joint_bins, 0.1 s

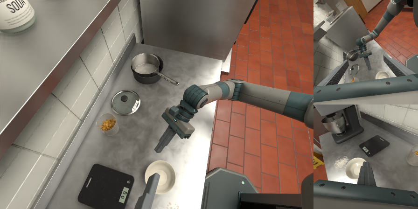R joints 42 34 -34 117 -112 76 11, 612 -74 184, 32 67 -66, 75 -61 -25, 0. L joints 72 36 -29 113 -69 85 -42, 522 78 479, 0 -85 -53, -87 26 -43, 128. Torso joints 821. Camera 567 73 833, 15 -46 -87, -95 -30 -1

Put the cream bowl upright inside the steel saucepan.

127 128 128 126 129 126 125 38 128 128 128 128 128 128 128 255 128
